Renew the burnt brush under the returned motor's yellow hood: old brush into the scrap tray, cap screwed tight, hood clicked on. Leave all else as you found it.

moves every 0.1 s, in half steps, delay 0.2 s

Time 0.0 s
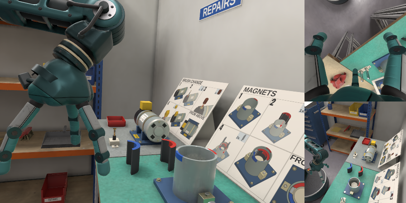C509 R465541336500600500581500559148t500416653i573542653m427542653e415465344

hold
R500494500e500494500
R500480500e500480500
R500464500e500466500
R499454502e497462500
R497454500e497462500
R498462499e500456500
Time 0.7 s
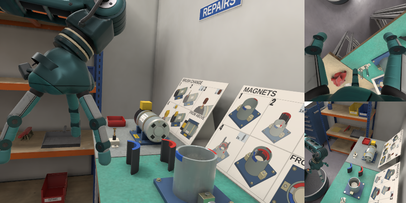C509 R465534336500600500581500559148t500416653i573542653m427542653e415460344

R500476500e503462500
hold
hold
hold
R500498500
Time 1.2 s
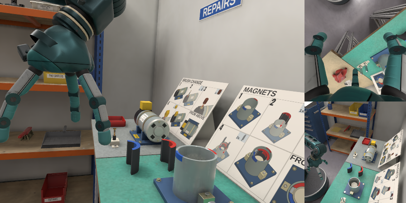C509 R465528336500600500581500559148t500416653i573542653m427542653e415453344

hold
R504500501500506497500t500505500i496498500m504498500
R516504500500516490500t500510500i491495500m509495500
R524504502501534486500t500512500i490494500m510494500
R524502502506554484500t500510500i491495500m509495500
R520500501507568485500t500507500i491495500m509495500
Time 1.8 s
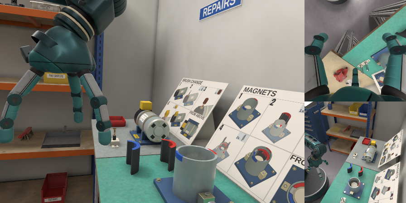C509 R467529336505600500585496552137t500423653i567538653m433538653e417451343

R517502498509576486500t500505500i491495500m509495500
R514500499509576489500t500505500i491495500m509495500
R510500498511576493500t500506500i491495500m509495500
R507498498512576495500t500507500i490494500m510494500
R504496498512576495500t500508500i490494500m510494500
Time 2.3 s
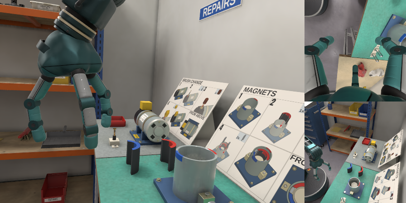C509 R472529336516599498598483489110t500434653i553531653m447531653e416451338

R497494497513574497500t500508500i490494500m510494500
R486494499513574503500t500508500i496498500m504498500
R473492501512576507500t500508500i496498500m504498500
R462490505513576513500t500508500
R457490506512576517500t500504500
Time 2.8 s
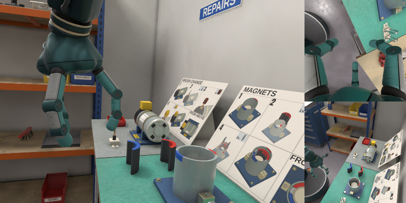C509 R471528336516599497567487426083t500446653i541524653m459524653e407463333

R458492504509576518500t500505500
R464494506507576514500t500504499i493496499m507496499
R472496506505576509500t500502500i499500500m501500500
R482496503502578507500t500501500
R487496503500578503500
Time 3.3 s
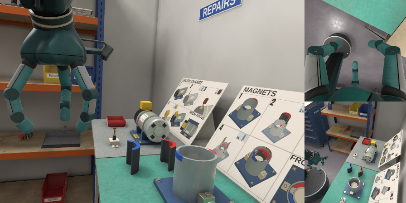C509 R460525338502600500503500400071t500454652i537522653m463522653e394474332

R490498502500576500500
R492498504500576500500
R493498502500576500500
R493498502500574500500
R493498502500566500500
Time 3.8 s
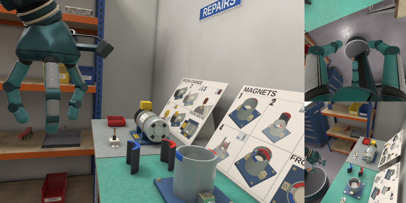C509 R458525339500600500436500423074t500454653i539522653m461522653e382482336

R495498503498548499500
R499498502498528499500
R499500502500512500500
R500500500
hold
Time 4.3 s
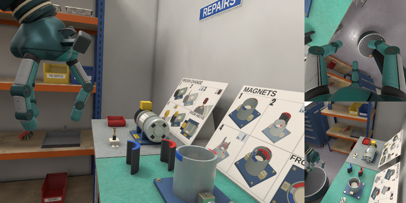C509 R456524339501600500409501458074t500455653i539522653m461522653e377484338

hold
B502500502
B507500510
B516500522
B525501536
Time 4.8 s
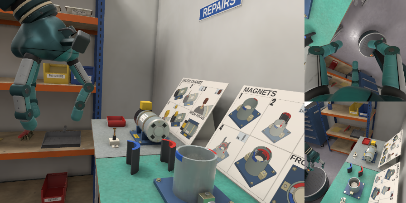C509 R457524341500600501409501458074t500455653i539522653m461522653e378484340

R505502507 B533501547
B540502556
R502502507 B546503564
B550503571
B553504574
